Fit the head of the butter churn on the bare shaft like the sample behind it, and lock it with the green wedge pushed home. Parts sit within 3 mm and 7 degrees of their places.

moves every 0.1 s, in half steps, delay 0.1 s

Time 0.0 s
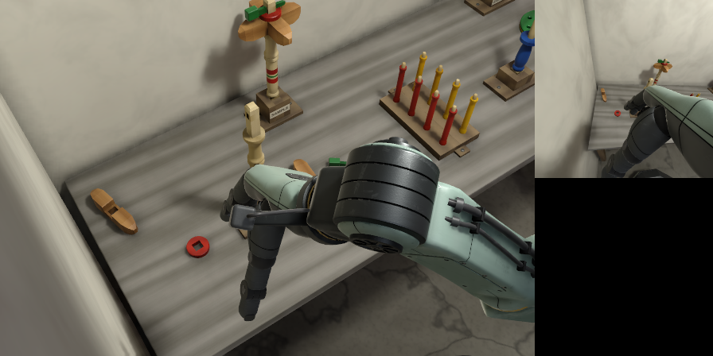C554 R486646332460589479484516597115t519487648i527625649m505626650r484626645e581649322

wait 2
Ri501500500m501500500r500488501
Ri502500500m502500500r500451492
Ri503500500m502500500r502430465
Rm502500500r503440438
Rr504472445
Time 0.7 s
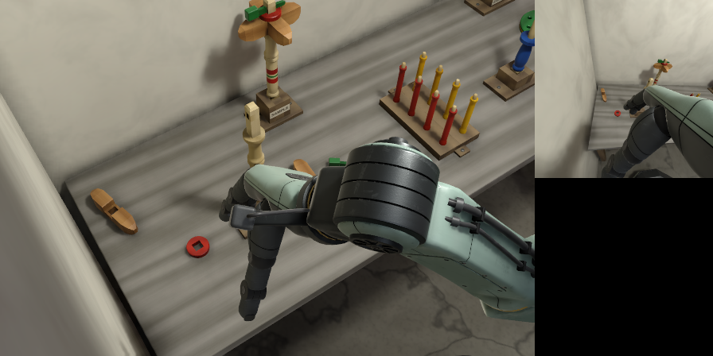C554 R486646332460589479484516597115t519487648i530625649m507626650r484563624e581649322

hold
Rr500500491
Ri500499500
R492502510500502500500t500504501i500494501m500496500
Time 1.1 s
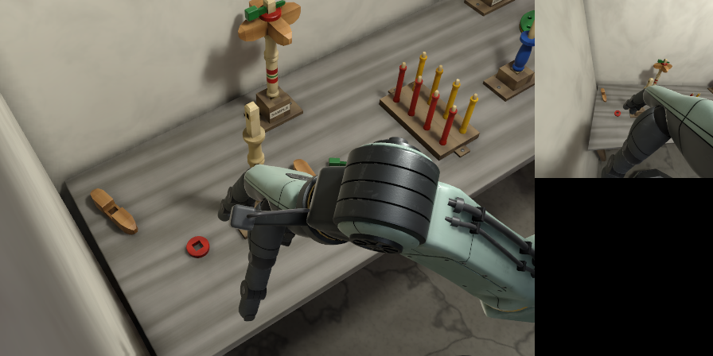C554 R486646332460589479484516597115t519487647i530625649m508626650r487548581e581649322

R481508525503506501500t500507501i500491501m500493500
R463514545504512502500t500510501i500489500m500490500
R447518563507516503500t500510500i500489500m500489500
R437520575507518503500t500510500i500490500m500489500
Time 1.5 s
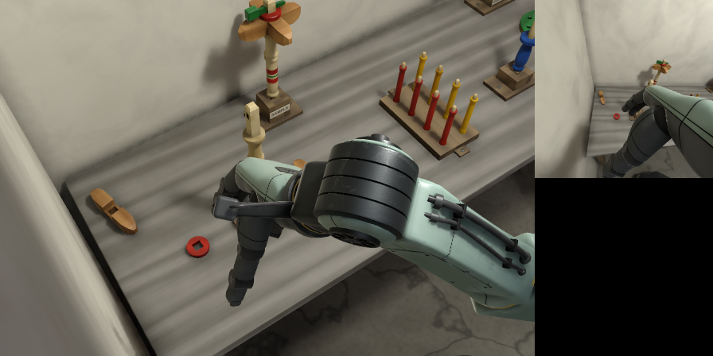C554 R480648339458589483490514599100t520496649i530613650m508617650r487548580e576649322

R433522580507518503500t500510500i500490500m500489500
R432522581507518503500t500511500i500490500m500489500
R432522581507516503500t500511500i501489500m500489500
R432522581505516504500t500511500i501489500m500489500
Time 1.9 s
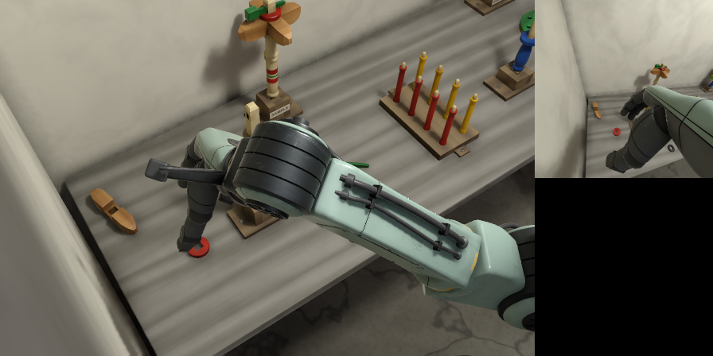C554 R467653355456589492501510599077t520507649i530602650m508605650r487548580e567647324

R433524582503514505500t500510500i500495500m500489500
R433524582502512506500t500509500i500495500m500495500
R435526581500510507500t500502500m500496500
R436530580498508511500t500503500
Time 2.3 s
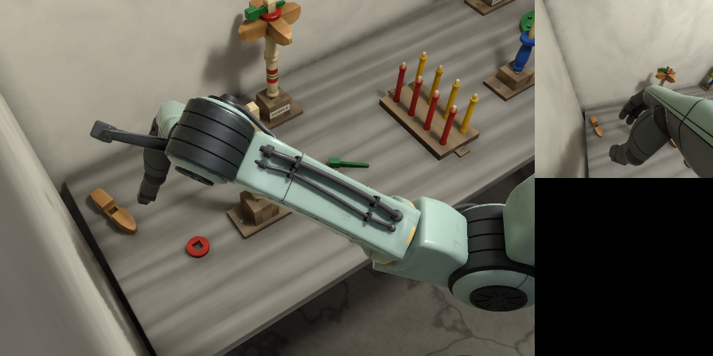C554 R450659375453588498512509599052t520521649i531591650m508592650r487548580e552642331

R436536580496506515500t500501500i500498500m500497500r500500499
R436540573496506515500t500507499i499496499m500495499r500501497
R435544564498510511500t499500500i499500500m501500500r500501500
R442548547502512506500t500499500i500501500m500501500r500500501
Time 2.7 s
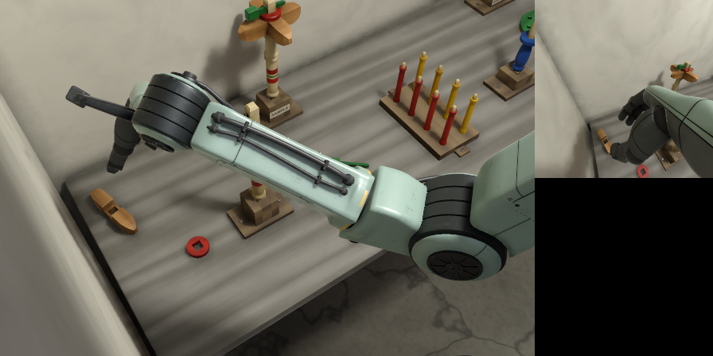C554 R437666390446584497515513598047t520523649i531588650m508588650r487548579e546638337

R454548529504510502500t500498500
R470542513503508501500m500501500
R483530504
R493518500
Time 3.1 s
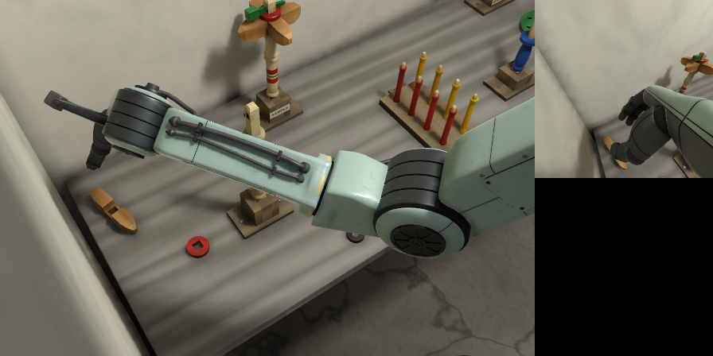C554 R426676398445583502522512597048t519523648i531589650m508589650r487548580e537633340

hold
R500502500
hold
hold
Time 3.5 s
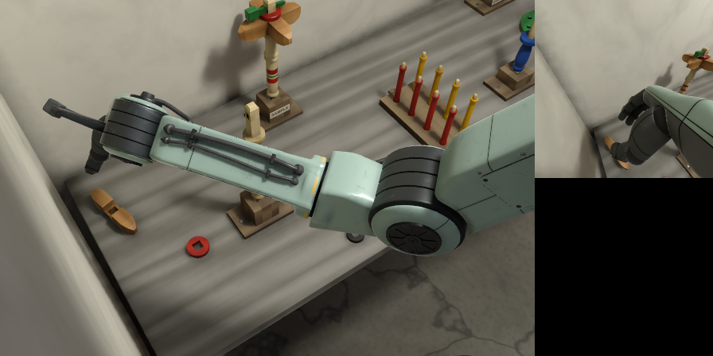C554 R425679398444583502522512597048t519523648i531589650m508590650r487548580e536632340

R500504500
R500514500e500514500
R500528500e500532500
R502542499e502542499
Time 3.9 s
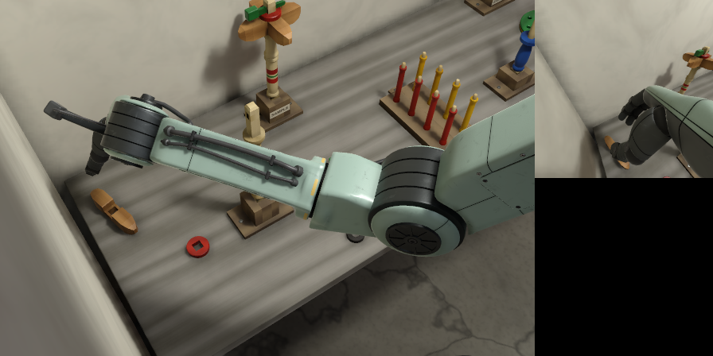C554 R425680398444583502522512597048t519523648i531589650m508590650r487548580e536633340

R500552500e502542499
R500550500e500540500
R500540500e500540500
R500536500e500540500
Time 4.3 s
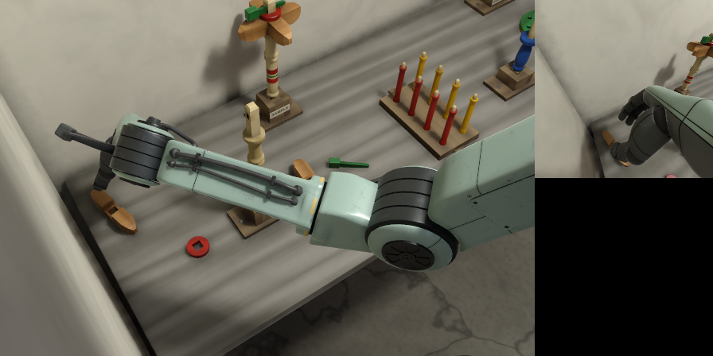C554 R425691398444583502522512597048t519523648i531589650m508590650r487548580e536642340

R500538500e500540500
R500540500e500540500
R500540500e500540500
R500538500e500540500
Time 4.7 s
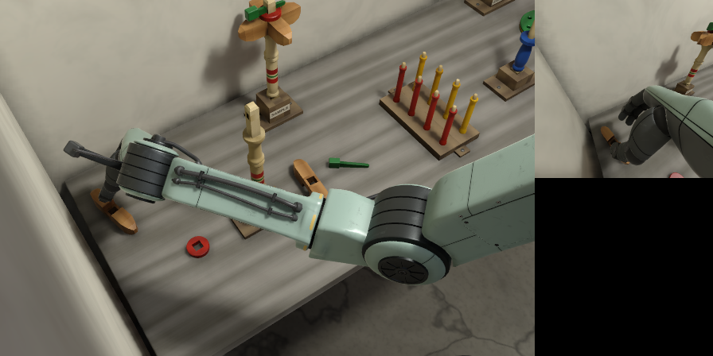C554 R425699398444583502522512597048t519523648i531589650m508590650r487548580e536651340

R500538500e500540500
R500536500e500540500
R500526500e500540500
R500512500
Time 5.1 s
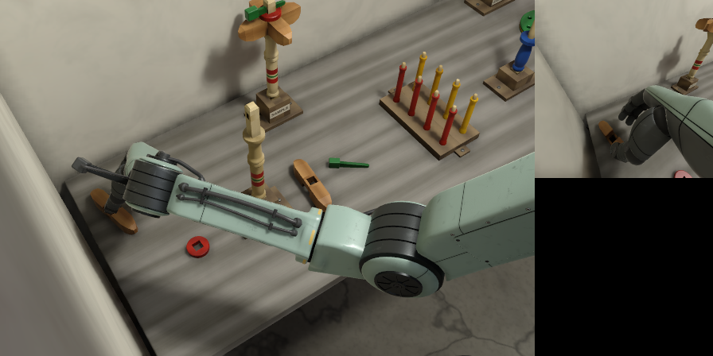C554 R425708398444583502522512597048t519523648i531589650m508590650r487548580e536660340

hold
hold
hold
hold
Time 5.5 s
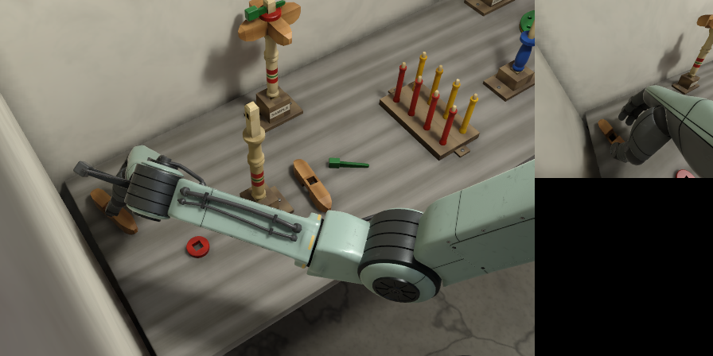C554 R425709398444583502522512597048t519523648i531589650m508590650r487548580e536663340

R493518500502500499500
R484536501
R486546500
R493548500
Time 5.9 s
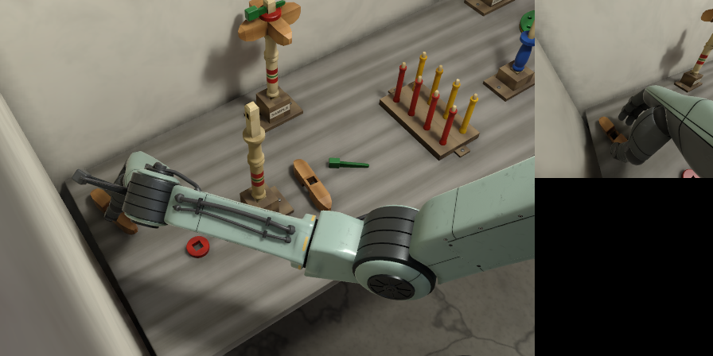C554 R423715398445583503522511597048t519523648i531589650m508590650r487548580e534662340

R497542499
R500530500
R505520504
R507512507499500498500
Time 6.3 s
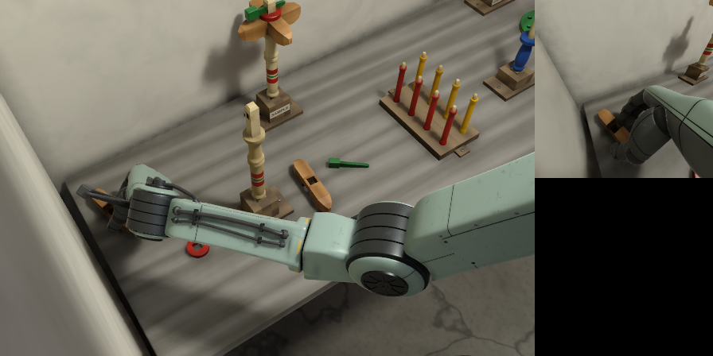C554 R423724399444583503522511597048t519523648i531589650m508590650r487548580e532660341

R511506509499500496500
R513500508498500494500
R513500508498502494500
R511498509498502494500
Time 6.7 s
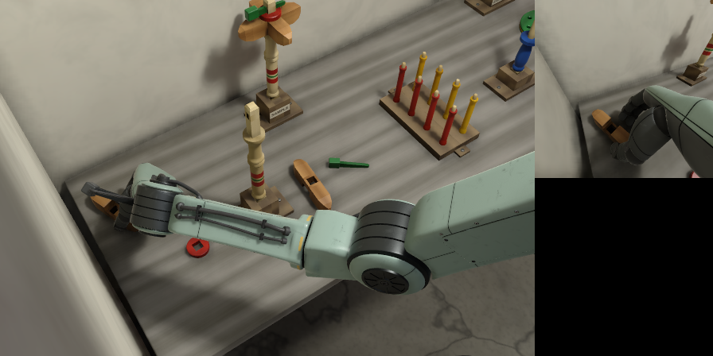C554 R425724400447585502523512597048t519523648i531589650m508590650r487548580e532660342

R511498509498500494500
R510500510498500494500
R510500510498502494500
R508498509498502494500
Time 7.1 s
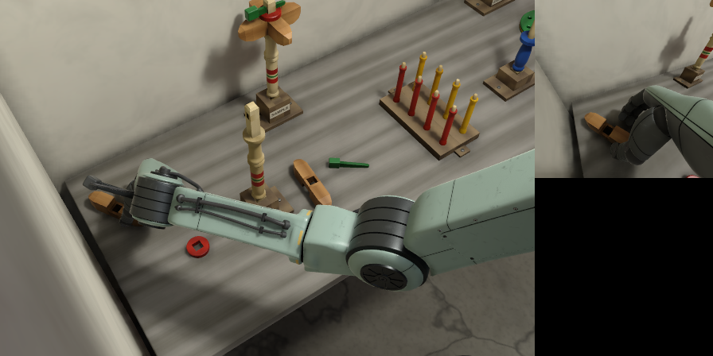C554 R428724402451587502524512596048t519523648i531589650m508590650r487548580e532660343

hold
hold
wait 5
R501502497500502500500t500503500i500497500m500497500
R500502493500504500500t500507500i500493500m500493500
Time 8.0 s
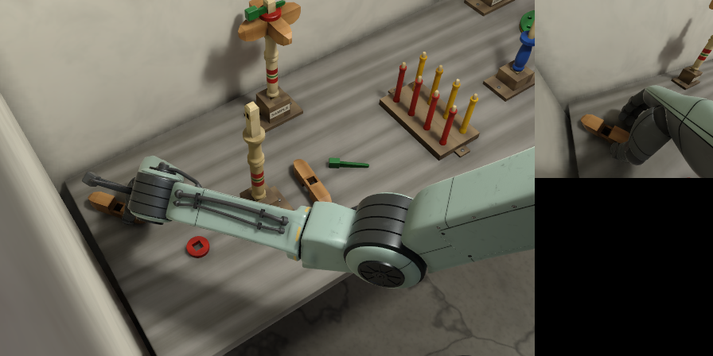C554 R429724403453588501525512596048t519523648i531589650m508590650r487548580e531659343

R499500488500504500500t500510500i500490500m500490500
R499500488500504500500t500511500i500489500m500489500
R499500491500504500500t500510500i500489500m500489500
R499500496t500509500i500495500m500495500
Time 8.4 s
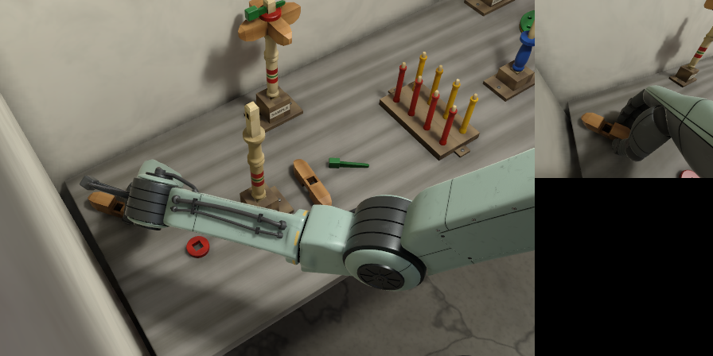C554 R428724401453588503528512595029t520532648i531579650m508580650r487548580e531659342

R501500497500502500500t500501499i500499499m500499499
Rt501508497i499497498m499497498r500500497
Rt501514495i499493497m499493496r500500496
Rt502516496i499492498m499492497
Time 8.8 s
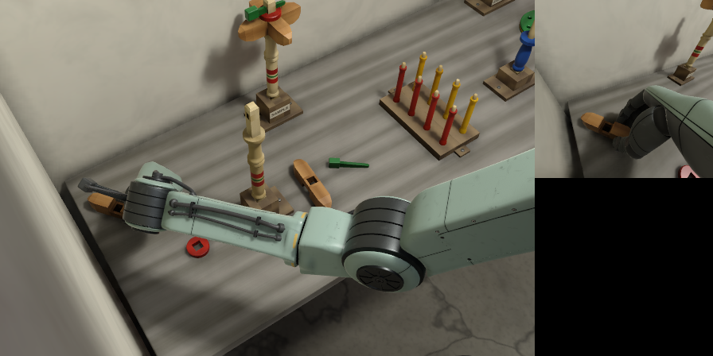C554 R428725400453588504530512595023t520535648i531576650m508577650r487548578e531659342

Ri499491498m500492497r500500496
hold
Rt501515496r500500497
Rr500501497
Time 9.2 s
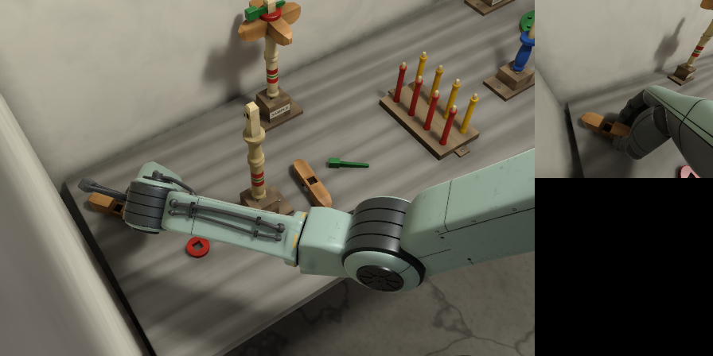C554 R428724400453588504530512595022t520535648i531576650m508576649r487548574e531659342

hold
R500494500r500501497
R500480500e500482500
R500466500r500501497e498464501
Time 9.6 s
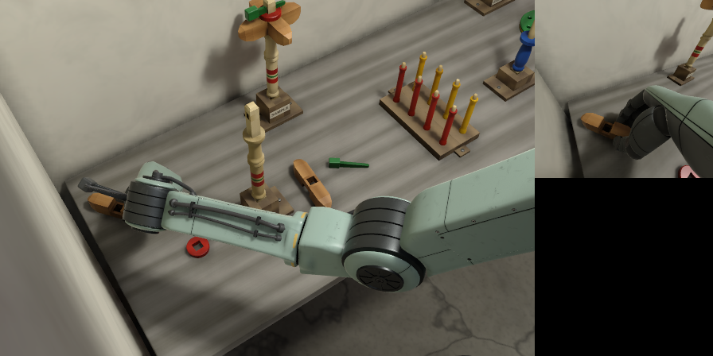C554 R428724400453588504530512595021t519535648i531575650m508576649r487549571e531659342

R500456500e500456500
R502448499e502458499
R500448500r499501499e500458500
R500454500e500458500
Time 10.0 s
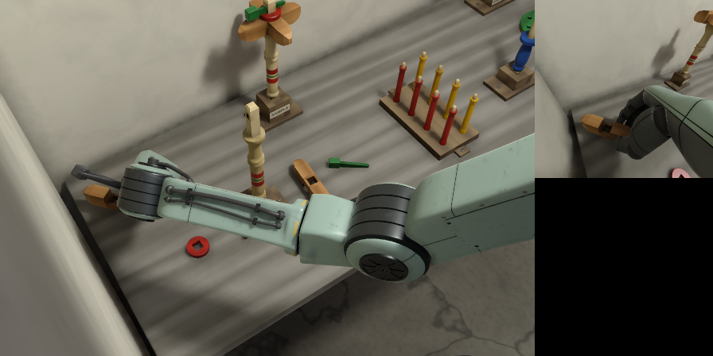C554 R428714400453588504530512595021t519535648i531575650m508576649r487550568e531651342

R500460500e500458500
R500460500e500458500
R500458500e500458500
R500458500e500458500
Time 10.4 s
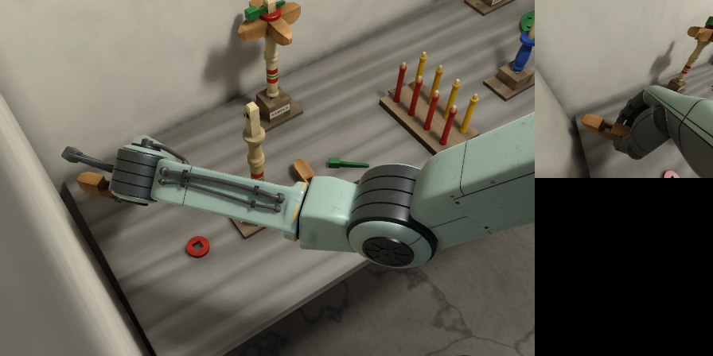C554 R428705400453588504530512595021t519535648i531575650m508576649r486551567e531641342

R500460500e500458500
R500460500e500460500
R501458502e500460500
R501462502e500458500
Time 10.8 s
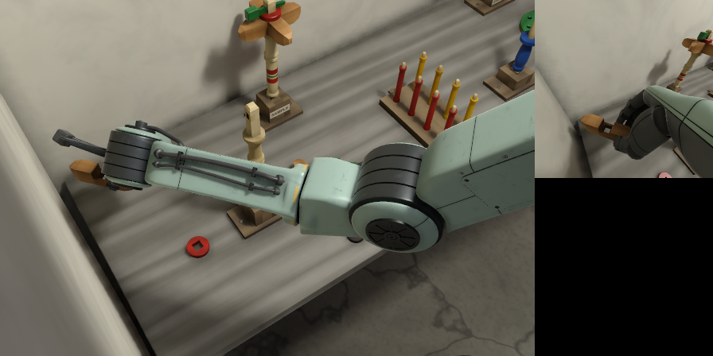C554 R428694400453588504530512595021t519535648i531575650m508576649r486551567e531630342

R500472500e498458501
R500486500e498474501
hold
hold
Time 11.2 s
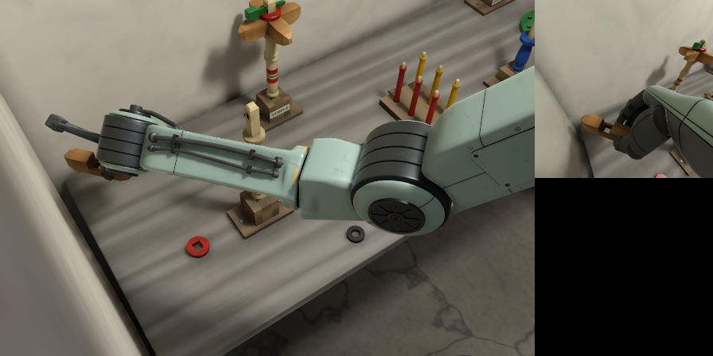C554 R428689401453588504529512595021t519535648i531575650m508576649r486551567e530624342

hold
hold
R513482501501496497500t503516496
R524464503504490495500
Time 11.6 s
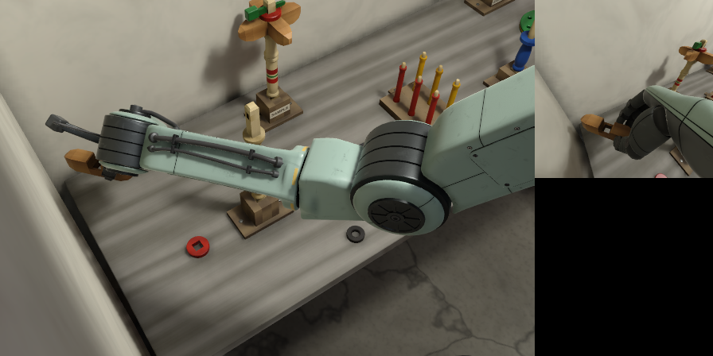C554 R428690401453588504530512595021t519535648i531575650m508576649r486551567e531624342

R536448507505484494500
R542438508505482494500
R549432508505480494500
R554430509505476494500
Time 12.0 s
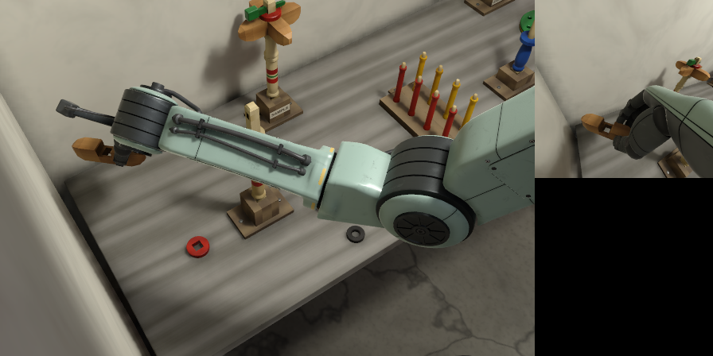C554 R436679402457590502520507598021t520536648i531576650m508576649r486551567e539630341

R559430508505474497500
R564428509503474498500
R572428509502472499500
R576430508501470502500
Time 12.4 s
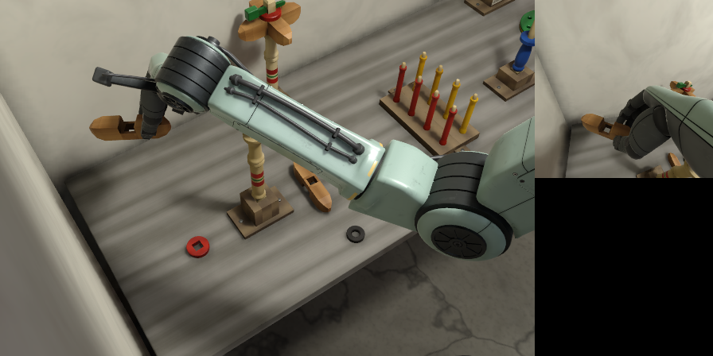C554 R449664403460592498501503600021t520536648i531576650m508576649r486551567e551636340

R579432509499470503500
R581434508498468504500
R583436508498468504500
R588442508497468502500
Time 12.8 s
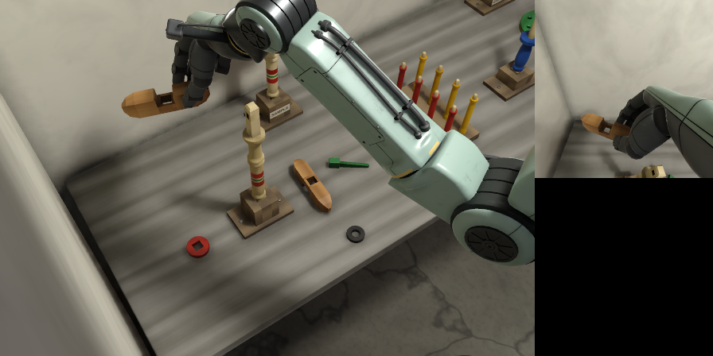C554 R469647405460591487475503597021t520536648i531576650m508576649r486551567e565640342

R588450508494468502500
R584470510493468500500
R576494508492470498500
R555520506492476498500
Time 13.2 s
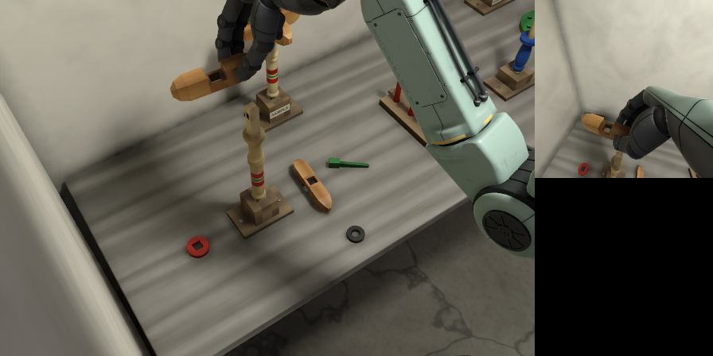C554 R486638406462590476455505589021t520536648i531576650m508576649r486551567e570641345

R532534505493484500500
R516534501496492501500
R506526501500496500500
Rt501515495i498490497m500494498
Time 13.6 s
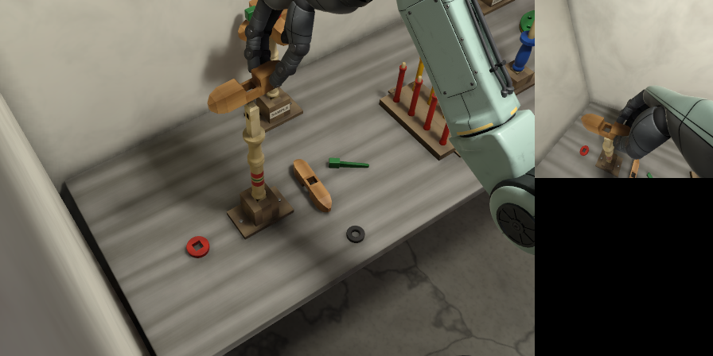C554 R495644406466588468444509582021t520536648i531576650m508576649r486551567e575642344

hold
R500500500
hold
hold
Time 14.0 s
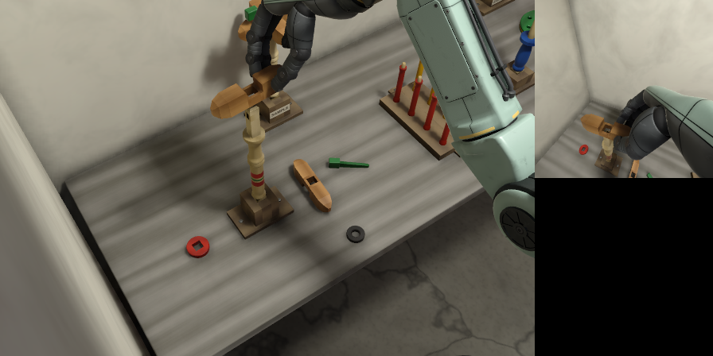C554 R495645406467589468443508582021t519536648i531575650m509576649r486551567e576642344

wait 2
R503500501501502504500
R504504499503504508500
R504510499504504509500
R503514498504504509500
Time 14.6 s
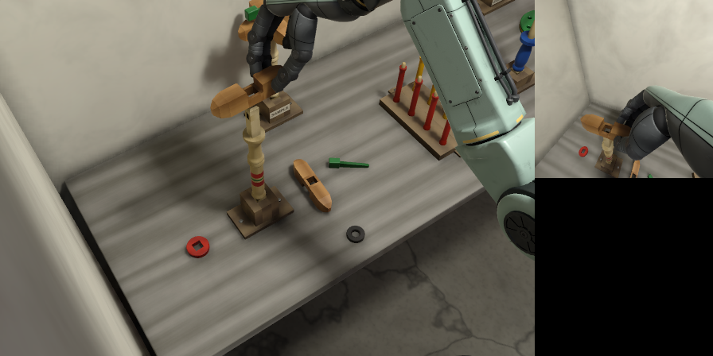C554 R495646406464588469444506583021t519536648i531575650m509576649r486551567e577643342

R502518499
R500520500
R498526501
R498530501
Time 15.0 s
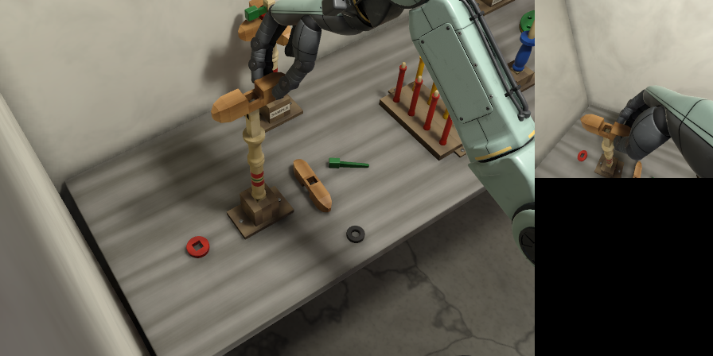C554 R495650406460587471446502584021t519536648i531575650m509576649r486551567e580644338

R502536499
R502542499
R500544500
R500542500
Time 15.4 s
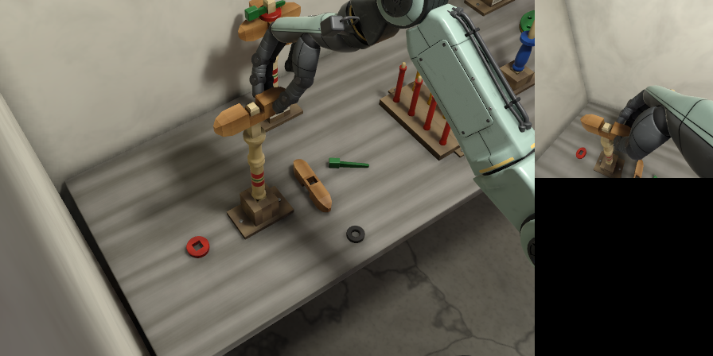C554 R495658406460587471446503584021t519536648i531575650m509576649r486551567e582645335

R500534500
R502524499
R500512500
hold
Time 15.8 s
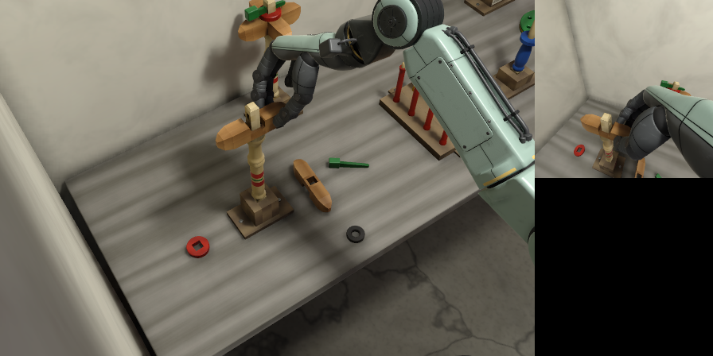C554 R495666406460587471446503584021t519536648i531575650m509576649r486551567e584645332

R500500500
hold
Rt502511497i499493498m499495498
Rt501504499i500498499m500498499
Rt500499500i500501500m500501500
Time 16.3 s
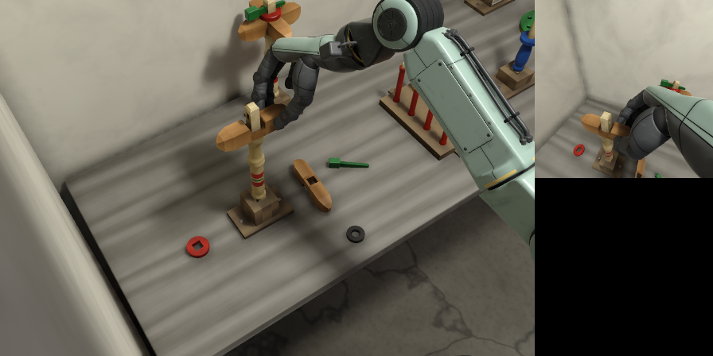C554 R495666406460587471446502584022t520535648i531576650m508576649r486551567e584645332

hold
Ri500501500m500501500
Rt500499500i500501500m500501500
Rt500497500i500503500m500503500
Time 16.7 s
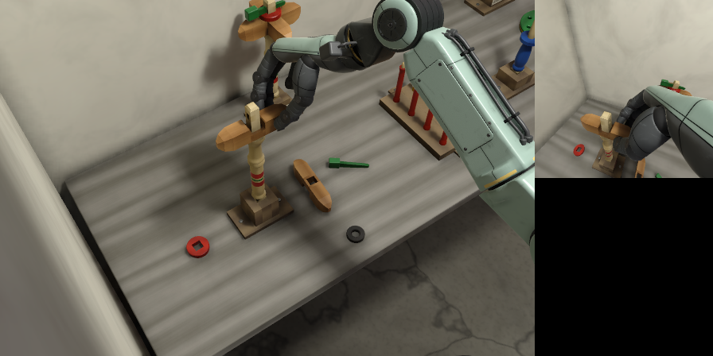C554 R495666406460587471446502584025t519534648i531577650m509577650r486551567e584645332

Rt500495500i500504500m500505500
Rt500496500i500505500r500499502
Rt500499500m500503500r500499506
Rr501497508
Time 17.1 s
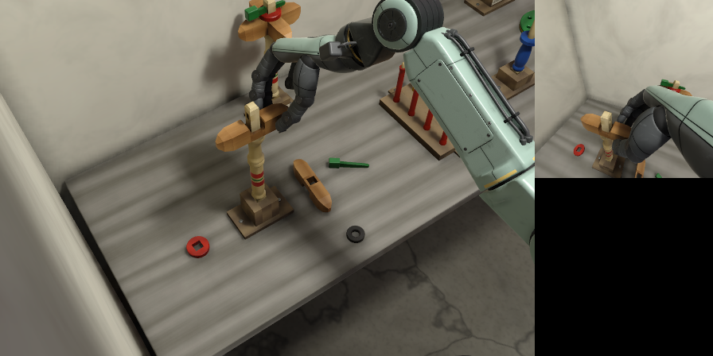C554 R495666406460587471446502584034t519529648i531582650m509582650r486551568e584645332

Rt500500501r501498508
Rr501499506
Rr500500504
hold
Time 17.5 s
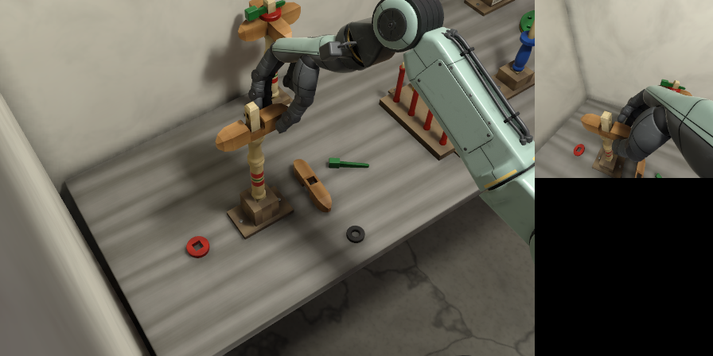C554 R495666406460587471446502584035t519529649i531583650m509583650r487548578e584645332

R500496500t500499500i500501500m500502500
R501478502502500499500t500498500i500502500
R502460506504498499500
R505446518514490495500
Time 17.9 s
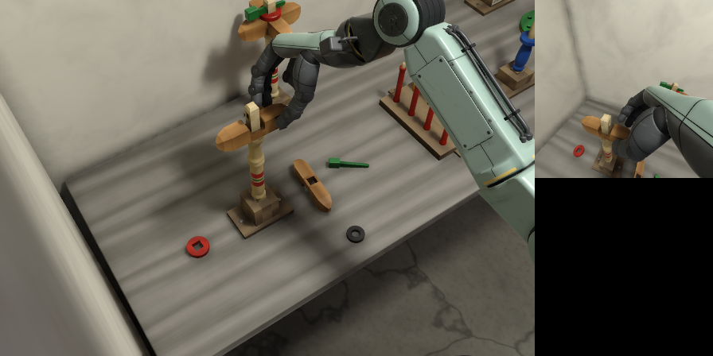C554 R495663406460587472446502584038t519528649i531584650m509585650r487548579e584645333

R509440528522484492500
R512452535526480492500
R515472536529478492500
R516482537528478495500
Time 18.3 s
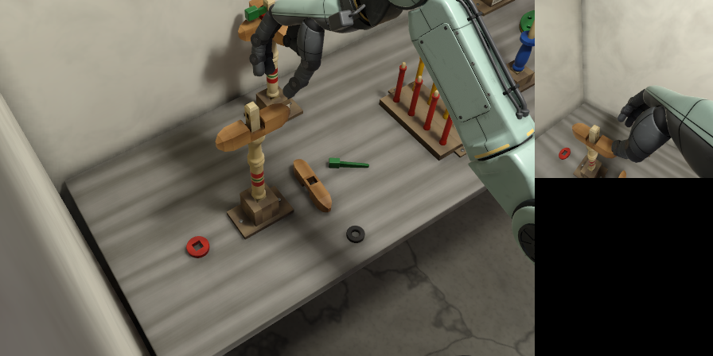C554 R498652413467593483435491576039t519527649i531585650m509585650r487548579e580644339

R518490536527478496500
R520498540527476496500
R524510542525472497500
R530528540518470498500
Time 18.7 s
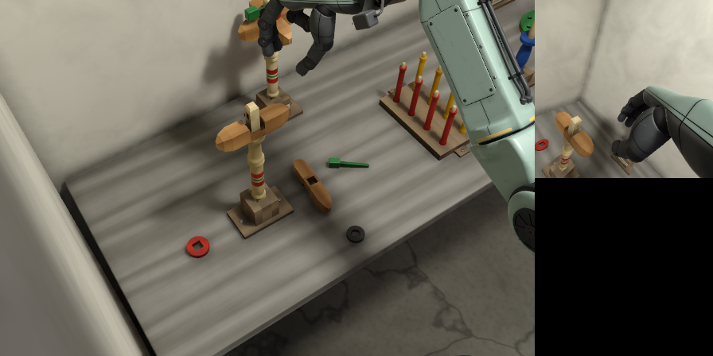C554 R502651423472596497422479559039t519527649i531585650m509585650r487548579e580643342

R535546537512468496500
R532556529512466496500
R525560519513464498500
R520562511512464499500
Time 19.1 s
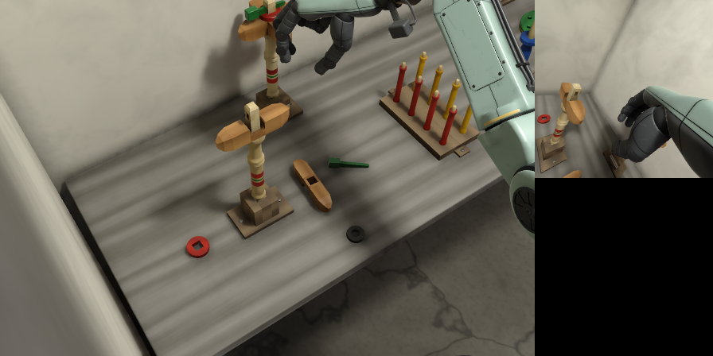C554 R509661430474597501410475535039t519527649i531585650m509585650r487548579e581642347

R516562506512466499500
R512562499510466500500
R508562494510464500500
R503562491510464500500
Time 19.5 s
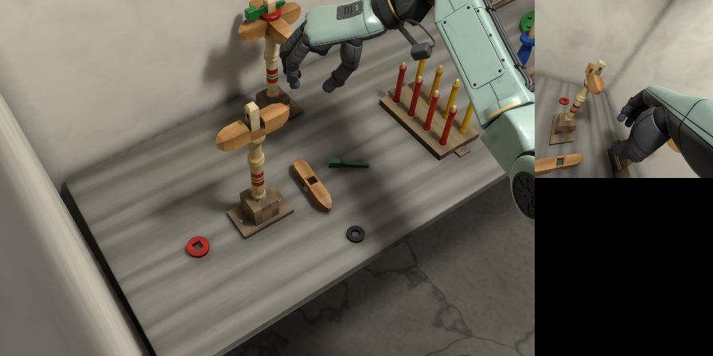C554 R512675431473596501404473507039t519527649i531585650m509585650r487548579e582641351

R500564486507464500500
R499566481507464500500
R496566481507466500500
R495568479507466500500
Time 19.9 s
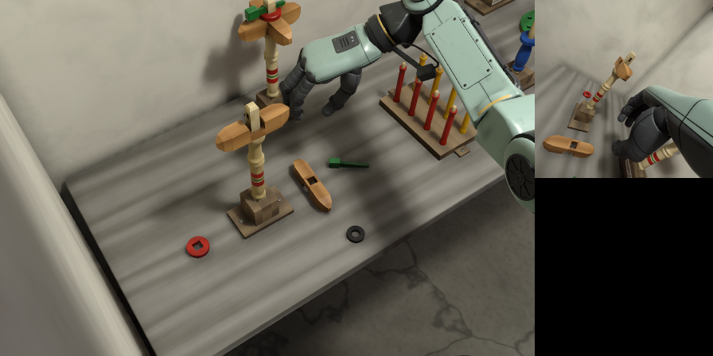C554 R512690427472596500406473478039t519527649i531585650m509585650r487548579e581639356

R495568479506468501500
R495564482504472499500
R495556486504478499500
R496542491502488499500
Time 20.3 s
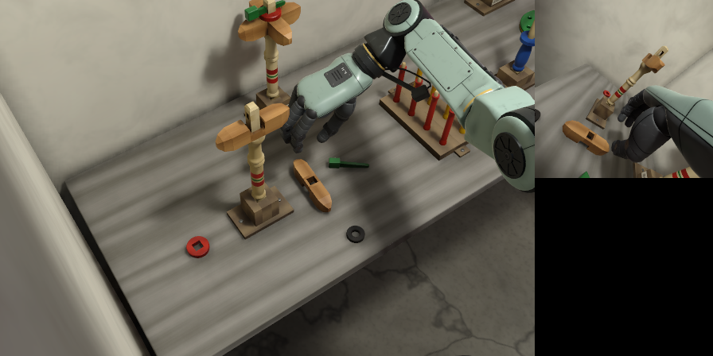C554 R511704423472596497414474456039t519527649i531585650m509585650r487548579e578637363

R497528495500494500500
R499514498
hold
hold
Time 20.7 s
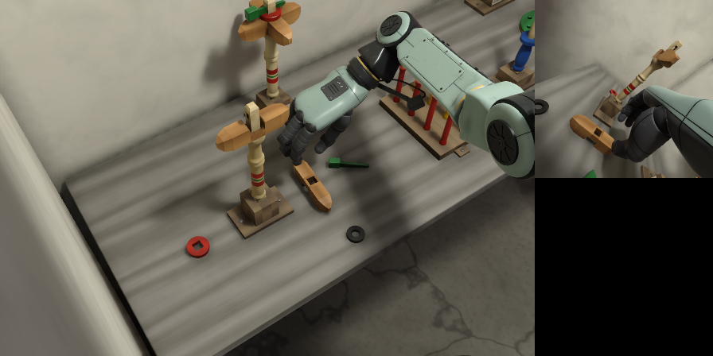C554 R510710422472596496416474452039t519527649i531585650m509585650r487548579e576635366

hold
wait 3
R498516501
R496534501
R496544501
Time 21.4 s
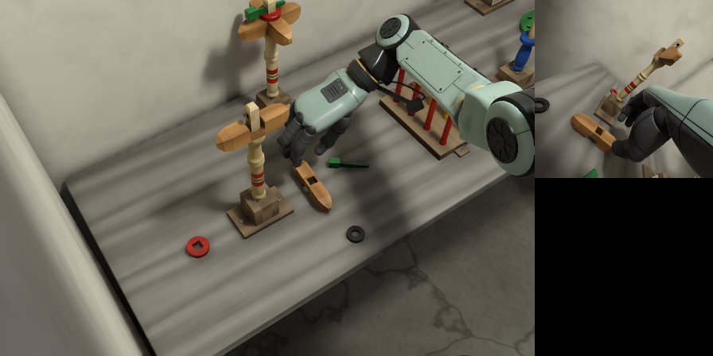C554 R510712422472596496416474453039t519527649i531585650m509585650r487548579e576634367

R496546501
R496540501
R497532499
R497524499
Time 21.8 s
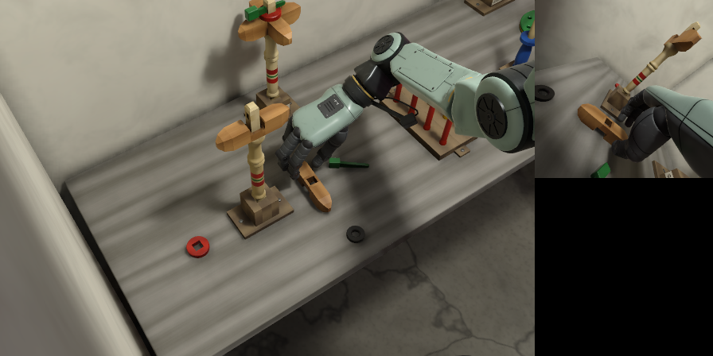C554 R509723422472596496416474453039t519527649i531585650m509585650r487548579e572630375

R497518499
hold
hold
hold
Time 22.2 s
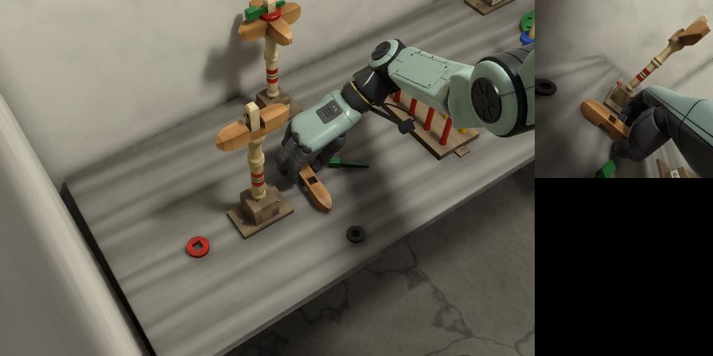C554 R509725422472596497416474453038t519528649i531585650m509585650r487548579e571628377

Rt500502500i500498500m500499500
Rt501506500i500494500m500495500
R500502500t501509500i500491500m500492500
Rt500511500i500489500m500490500
R500500500t500504500i500494500m500495500
